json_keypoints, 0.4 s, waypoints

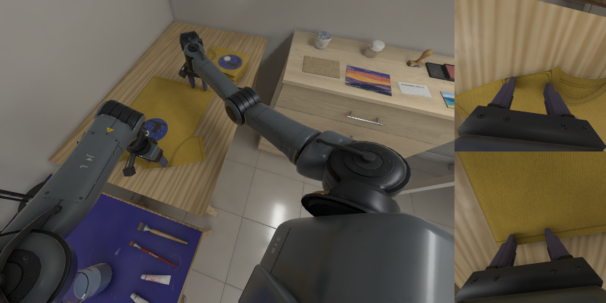R 671 -498 21, -1 0 -100, 96 28 -1, 58. L 553 -79 21, 1 0 -100, 96 27 1, 58. Base. Head -56 65. Camera 194 -50 586, 24 -35 -90, -83 -56 0
{"right": {"points": [672.2, -498.0, 140.7, 634.0, -509.1, 21.0, 708.9, -487.4, 20.5]}, "left": {"points": [551.9, -78.8, 141.4, 590.3, -68.4, 21.7, 515.2, -89.6, 21.2]}, "base": [0.0, 0.0, 0.000], "head": [-0.975, 1.131]}

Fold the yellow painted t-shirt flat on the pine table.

{"right": {"points": [672.2, -498.2, 135.6, 634.0, -509.3, 15.8, 709.0, -487.6, 15.3]}, "left": {"points": [552.0, -78.7, 136.3, 590.4, -68.3, 16.6, 515.3, -89.5, 16.1]}, "base": [-0.3, 0.2, 0.000]}
